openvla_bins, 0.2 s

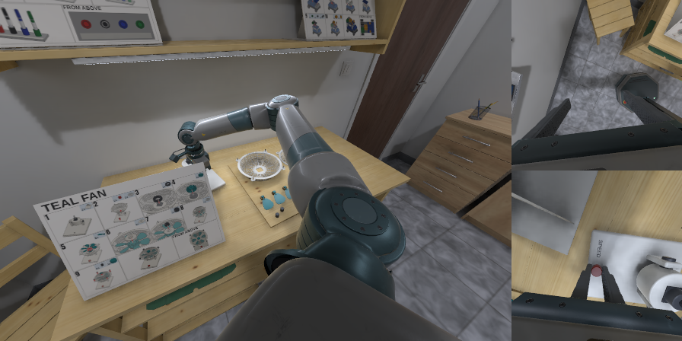R -235 64 785, 1 76 65, -65 -48 59, 25. L -569 386 -121, 0 76 64, 56 -53 63, 128. Base. Head -56 40. Camera 605, 0 -76 -64

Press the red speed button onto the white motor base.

129 133 132 128 128 128 1 128 128 128 128 128 128 255 128 128 128 128 128
